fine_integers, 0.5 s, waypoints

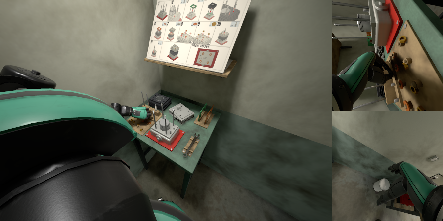R 378 -440 403, 0 0 -100, 100 0 0, 96, tips 15 -12 123, 21 106 124, 4 106 125, -13 107 122, -28 104 102. L 368 550 22, 66 30 -69, -45 89 -4, 0, tips 15 -35 125, 16 -55 126, 7 -44 74, -10 -40 66, -21 -39 59. Base. Head 45 39. Camera 86 60 553, 51 54 -66, 70 -71 -4
37754,-44047,40323,-22210,-22213,-4,9600,1493,-1204,12306,2112,10564,12424,394,10632,12533,-1255,10668,12163,-2815,10435,10223,36829,55035,2237,-5581,22729,1802,0,1463,-3536,12460,1612,-5494,12570,658,-4378,7408,-1011,-4029,6557,-2149,-3885,5937,0,0,0,7815,6869

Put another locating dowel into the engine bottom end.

37786,-44034,40323,-22211,-22215,-2,9600,1492,-1200,12307,2112,10562,12425,393,10631,12533,-1256,10666,12164,-2816,10434,10224,36871,55127,3583,-5719,22591,1806,0,1593,-4260,12203,1810,-4702,12279,661,-4387,6797,-1007,-4027,6069,-2047,-3985,5516,-4,18,-11,7827,6860
